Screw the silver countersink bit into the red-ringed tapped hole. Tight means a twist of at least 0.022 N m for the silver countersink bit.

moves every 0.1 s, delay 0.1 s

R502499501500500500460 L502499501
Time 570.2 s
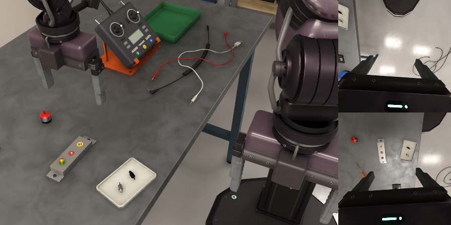C543 R455616390500600500591500458110e486528458 L537609325500600500591500458110e610533348

R507506498499498500460
R511517495497494500460
R515529493495490499500
R518538492494488499460
R520543491493486500460 L501500501
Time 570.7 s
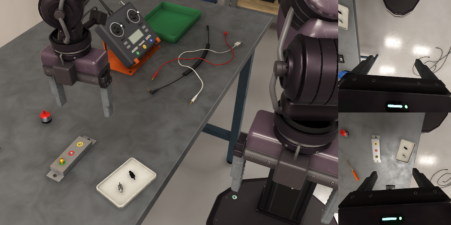C543 R461629387502600494596497471079e482534460 L538609324500600500591500458110e610533348

R521544490493485500460
R520543491492485500470
R517542492491484500500
R513540495492484501500e490519497
R511539497492485502500e492517495
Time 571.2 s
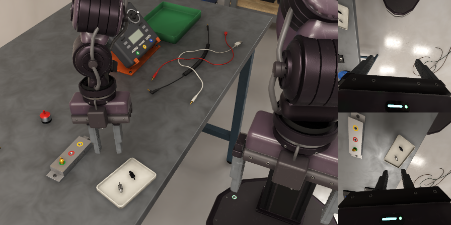C543 R470653382505598481600495502035e475546460 L538609324500600500591500458110e610533348

R508535497492486502500
R505529499493488502500
R502521500494490502500
R502515501496493502500
R502508501497496501500
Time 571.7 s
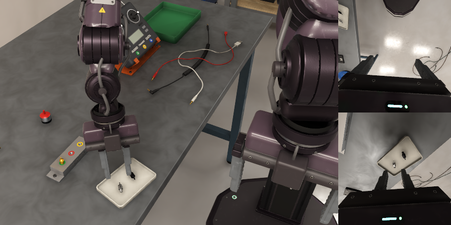C543 R472669381507595471597500523035e472554460 L538609324500600500591500458110e610533348

hold
hold
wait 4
R502498501
hold
R502498501
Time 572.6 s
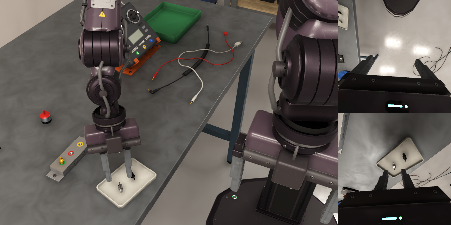C543 R473669380508595470597500524035e472555460 L538609324500600500591500458110e610533348

hold
hold
R501506501500500500494
R501513501
R500513500
R501510500500500500494
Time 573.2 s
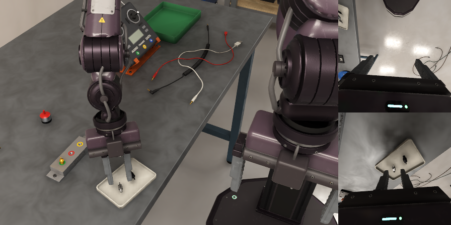C543 R473674380508595470597500524029e471557458 L538609324500600500591500458110e610533348

R501507501
R501505501500500501494
R501502501
R501501501
R501500501
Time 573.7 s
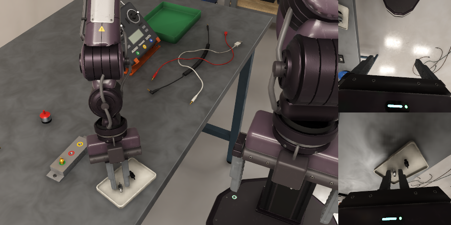C543 R472677380507595470597500524019e470559456 L538609324500600500591500458110e610533348

R502500501
R502500501500500500494
hold
R501498501500500500496
hold
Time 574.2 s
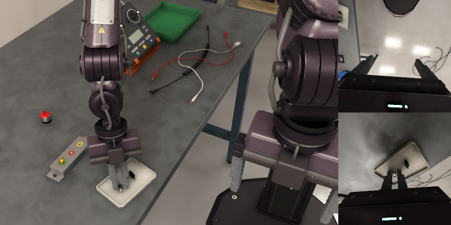C543 R473677380507595470597500524010e470559456 L538609324500600500591500458110e610533348

R501499502500500500497
hold
hold
hold
R501494501
R501489501
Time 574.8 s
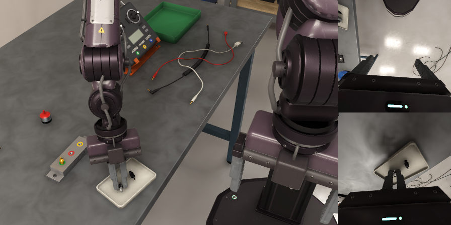C543 R472677380507595470597500524009e470559457 L538609324500600500591500458110e610533348

R502483500
R501478501e504489505
R501479501e503491505
R501484501500496501500e502493503
R501491501498479507500e503488495
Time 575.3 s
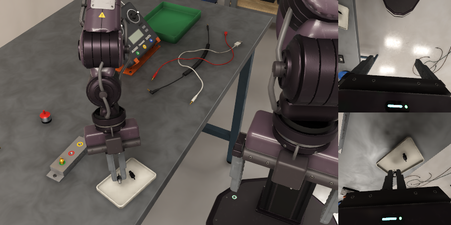C543 R473667380508595470596501527009e472554461 L538609324500600500591500458110e610533348

R501497501497461513500e503483487 L501500501
R502499501496453515500
R502499501496452515500
R501498501496451515500e505483480
R501499501496451516500
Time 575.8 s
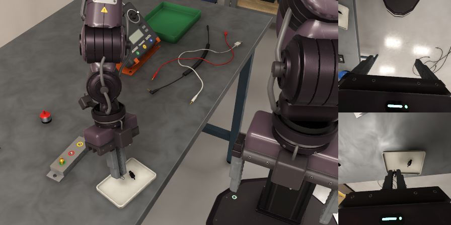C543 R473667380508595470549523584009e475545453 L538609324500600500591500458110e610533348

R501499501496452516500
R501499501496452515500e507486480
R501499501496451515500
R501498501495454515500
R501494501494470511500
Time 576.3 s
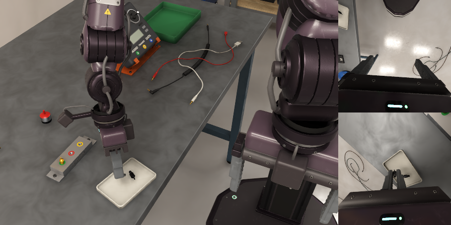C543 R472667380508595470454530584009e479537444 L538609324500600500591500458110e610533348

R500491502492486506500
R497489504489492505500e502496515
R494488506487492506500
R490488508487491507500
R487490510487491507500
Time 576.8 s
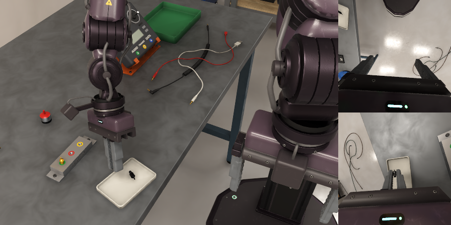C543 R470662382505589454429535561009e481534452 L538609324500600500591500458110e610533348

R485492512487491507500
R482493513487492508500
R480495514487492509500
R479496515487492509500
R479498516487493510500
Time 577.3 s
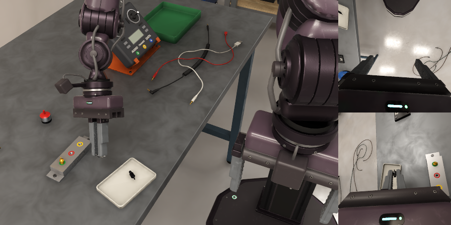C543 R460658389501575434415535539009e480538461 L538609324500600500591500458110e610533348

R480499516487494510500
R480501516487494510500
R480502515487494511500
R482504514487495512500
R484505513488495512500
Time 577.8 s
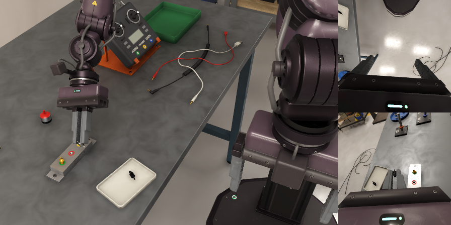C543 R447659398497557418405524520009e476551469 L538609324500600500591500458110e610533348

R487507511488496512500
R490508510488496512500
R494508508489497511500
R498507505491498509500
R500505503493499507500
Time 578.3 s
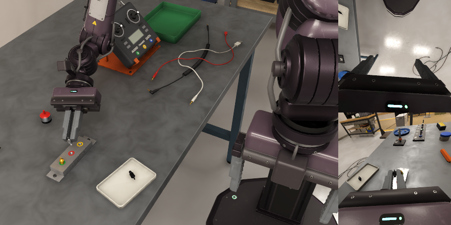C543 R441664403493537407401506509009e473570474 L538609324500600500591500458110e610533348

R501503502496499505500
R502501501498500503500
hold
hold
R501499500
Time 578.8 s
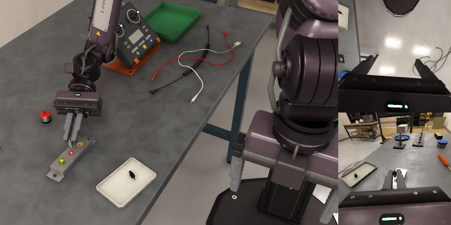C543 R441665404492531405400500508009e474574475 L538609324500600500591500458110e610533348

R501500500
R500505500
R499510501
R500507501
hold
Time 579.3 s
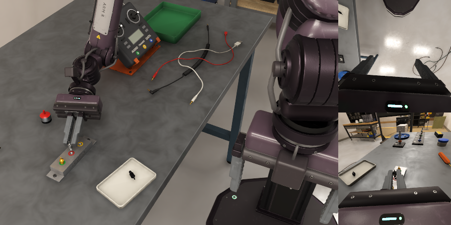C543 R441669404492531405400500508009e474577476 L538609324500600500591500458110e610533348

R501498500500500500500
hold
R501499500
R501502500
R501504500
R501504500
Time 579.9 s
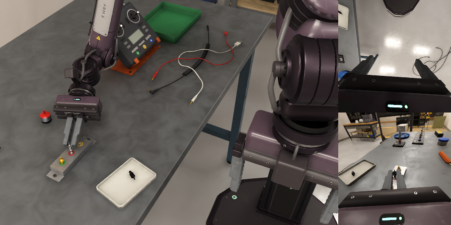C543 R440669403492531405400500508009e474579476 L538609324500600500591500458110e610533348

R502503500
R502501500
R501501500
hold
R501501501500501500500
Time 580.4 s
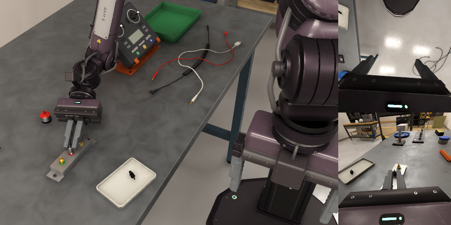C543 R440671403492531405400500508009e474580476 L538609324500600500591500458110e610533348

R501501500500507500500
R501501500500513500500
R501501500500516500500
R501501501501517500500
R501501500501517499500
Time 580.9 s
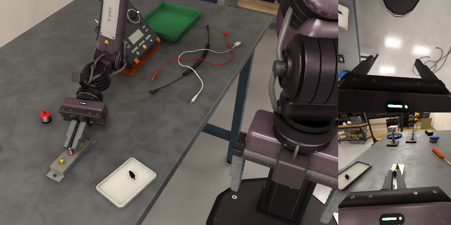C543 R440671403473530408404500528009e474578476 L538609324500600500591500458110e610534348

R501501500500517499500
R501500500500517500500
R501500501501516500500
R501498501501509499500
R501497501500503499500
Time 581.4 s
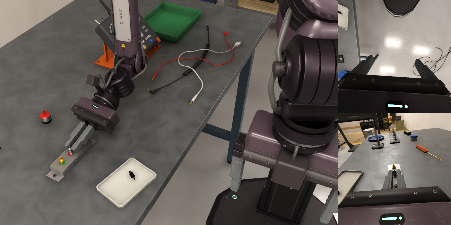C543 R440671403447531421417500556009e474578476 L538609324500600500591500458110e610534348

R501496500
hold
L503499501
hold
R501496500499500501504
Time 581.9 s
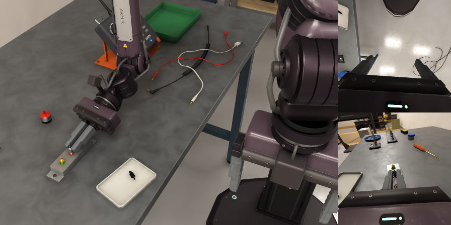C543 R440671403446532422418500557009e474577476 L538609324500600500591500458110e610533348

hold
hold
R502501501502500499500
R501505500503500498500
R499503501502500499500
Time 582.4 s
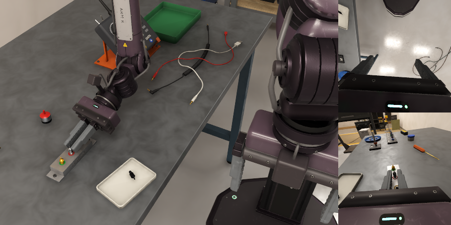C543 R440671403446533422418500557013e474577476 L538609324500600500591500458110e610533348

R497501501 L501500501
R495500495
R492499490
R495499492
R500499496
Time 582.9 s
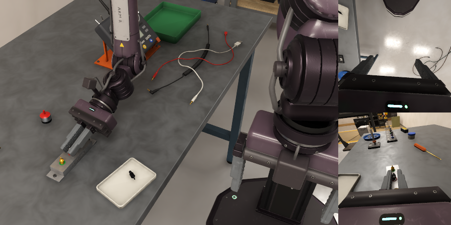C543 R438671400447534422417500556014e474577476 L538609324500600500591500458110e610534348

R504499498
R506499499
R508498506
R511499512
R508499510
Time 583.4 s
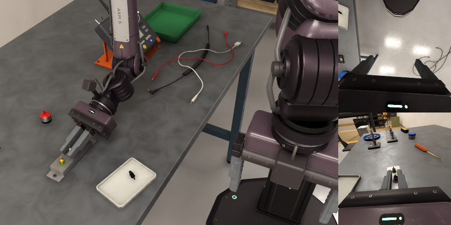C543 R440671401446534423418500557014e474577476 L538609324500600500591500458110e610533348

R502499506
R498499504
R496499502
R493499495
R491499489
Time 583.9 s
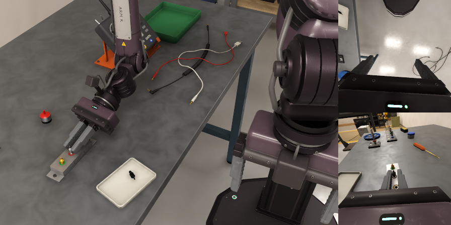C543 R439671402447534422417500556014e474576475 L538609324500600500591500458110e610533348

R494499491
R500499496
R504499498
R507498498 L503499501
R509498505
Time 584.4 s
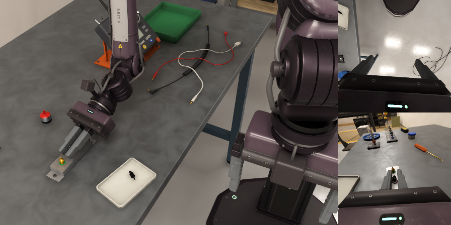C543 R438672399447534423418500557013e474577476 L537609324500600500591500458110e610533348

R511498511
R508499510
R502499506
R498499505
R495499503 L501500501
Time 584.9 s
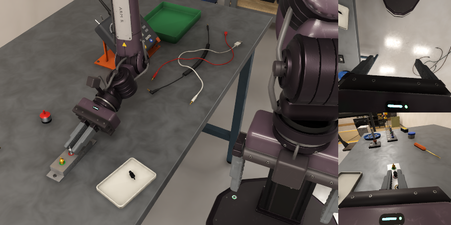C543 R440671403447534423418500557013e474576476 L538609324500600500591500458110e610533348

R493500496
R490499490
R494499491
R500499495
R505499497 L502499501
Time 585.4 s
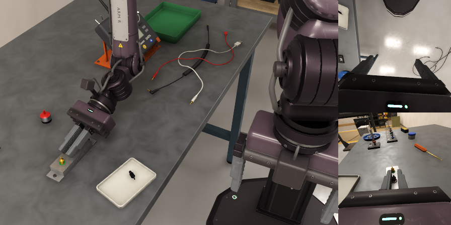C543 R437672399447534422418500557013e474577476 L538609324500600500591500458110e610534348

R507498498
R509498505
R512498511
R508499510
R502499506 L502499501
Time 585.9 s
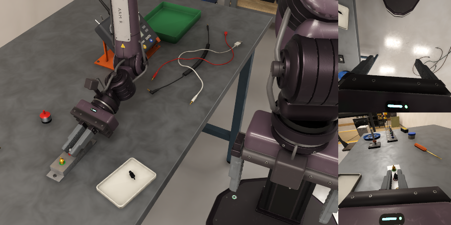C543 R440672402446534423418500557014e474577476 L538609324500600500591500458110e610533347

R498499505
R495499503
R492499496 L501500501
R490499490
R494499491 L501500501
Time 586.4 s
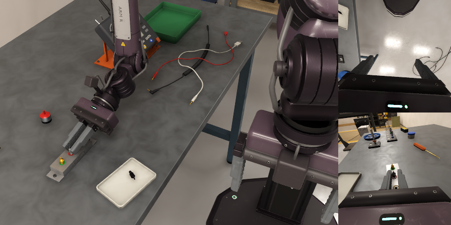C543 R438672401447534422417500556015e474577475 L538609324500600500591500458110e610534348

R500499495
R505499497
R508498498
R510498504
R512498511
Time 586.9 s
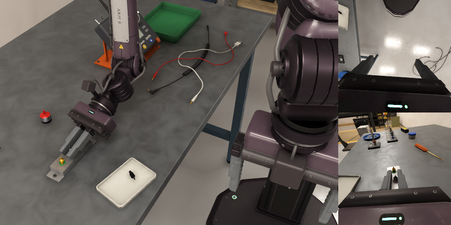C543 R439672400446534423418500557014e474577476 L537609324500600500591500458110e610533348

R508498510 L503499501
R502498506
R497499505
R495500504
R493500496
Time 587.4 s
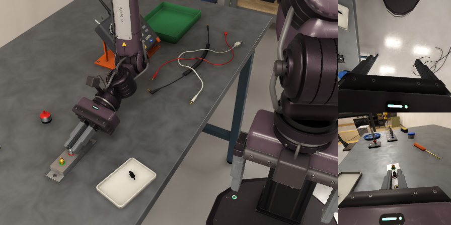C543 R440671403447534422417500556014e474576475 L538609324500600500591500458110e610533348

R490499490
R494499491 L501500500
R500499495
R505499497 L502499501
R508498498
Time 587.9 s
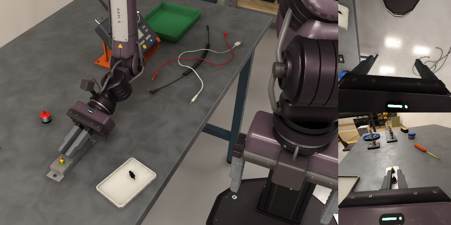C543 R438672399447534423418500557013e474577476 L538609324500600500591500458110e610534348

R510498505
R512498511
R508499510 L502499501
R502499506
R497499505 L502500501
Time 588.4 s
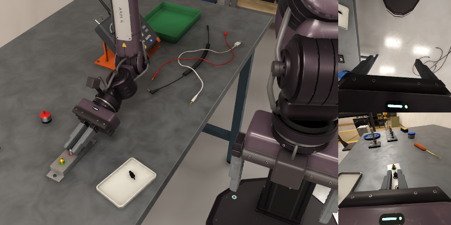C543 R440672402446534423418500557013e474577476 L538609324500600500591500458110e610533348

R495499503
R493499496 L501500501
R490499490
R494499491
R500499495
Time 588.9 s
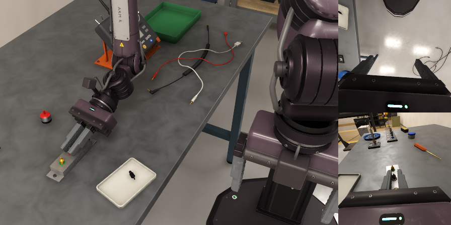C543 R438672400447534422417500556014e474577475 L538609324500600500591500458110e610534348

R505499496 L502499501
R507498496
hold
hold
R509498506 L503500500
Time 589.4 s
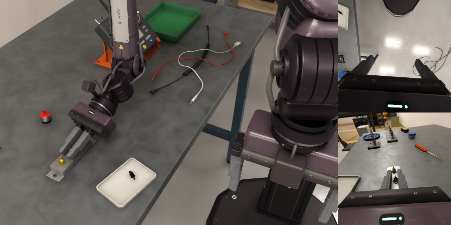C543 R438672399446534423418500557014e474577476 L537609325500600500591500458110e610534348

R512498512
R508498511
R502498506
L502499501
hold
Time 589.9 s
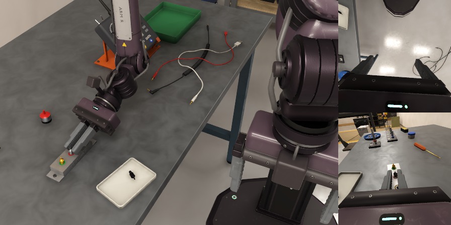C543 R440671402447534423418500557013e474576475 L538609324500600500591500458110e610534347

hold
hold
hold
R501499501
hold
hold
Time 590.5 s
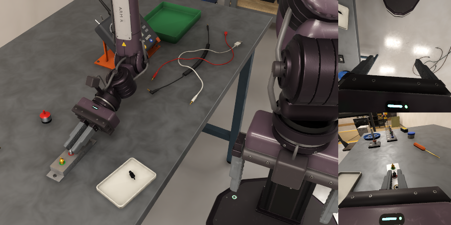C543 R440672403447534423418500557013e474576476 L538609324500600500591500458110e610534348

hold
R499499502
R496499502
R492499496
R490499490
R493499491
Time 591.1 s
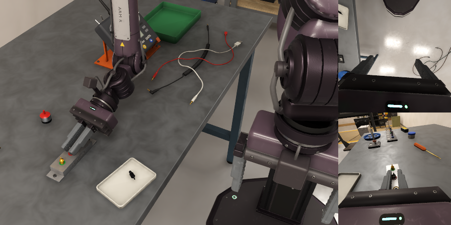C543 R438672400447534422417500556014e474577475 L538609324500600500591500458110e610534348

R500499495
R504498497
R507498498
R510498505
R512499512
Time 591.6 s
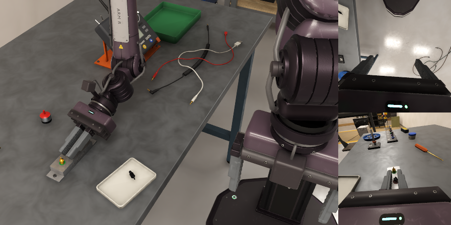C543 R439672400446534423418500557014e474577476 L537609324500600500591500458110e610534348

R508499510
R501499506
R497499505
R495499503
R492499496
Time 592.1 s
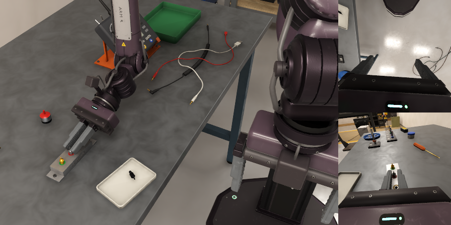C543 R439672403447534422417500556014e474576475 L538609324500600500591500458110e610534348

R490499490
R493499491
R499499494 L501500501
R503498496
R507498497
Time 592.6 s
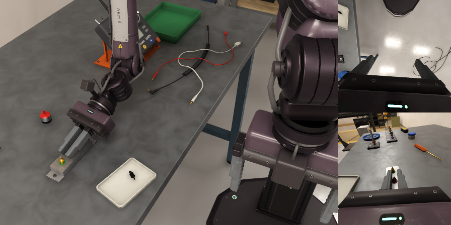C543 R438672399447534423418500557013e474577476 L538609324500600500591500458110e610534348

R510498505
R512498512 L503499501
R509499511
R502499507
R498499506 L502499501
